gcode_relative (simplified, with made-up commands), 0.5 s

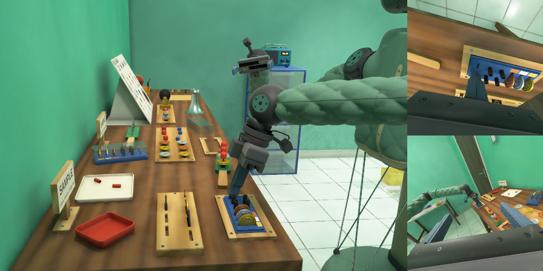R 595 -91 260, 38 92 -7, 90 -39 -19, 110. L 765 396 35, 33 -2 -94, 4 100 -1, 0. Base. Camera 962 1151 383, -16 -95 -27, -99 16 2

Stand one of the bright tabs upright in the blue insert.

T2 G91 G1 X0.0 Y-0.1 Z-1.5 A0.4 B0.0 C0.0 S13.0
